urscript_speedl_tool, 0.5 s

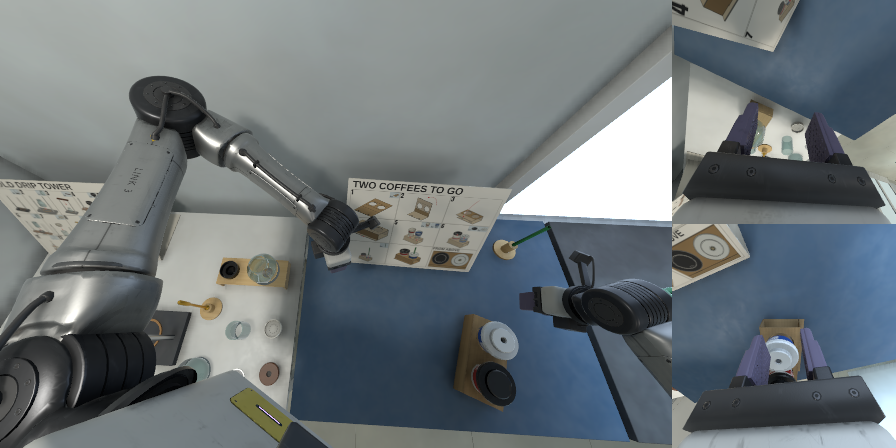R 468 552 61, 2 99 12, 97 1 -23, 40. L -5 544 177, 0 100 0, 29 0 -96, 60. Base. Camera 1522, 0 90 44, 100 0 0

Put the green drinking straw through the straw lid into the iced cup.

speedl(in_tool([0.257, 0.088, -0.002, 0.00, 0.40, 0.00]), a=5) # right
rq_move(147) # right
speedl(in_tool([0.000, 0.000, 0.000, 0.00, 0.00, 0.00]), a=5) # left
rq_move(93) # left
set_base([0.000, 0.000, 0.000])
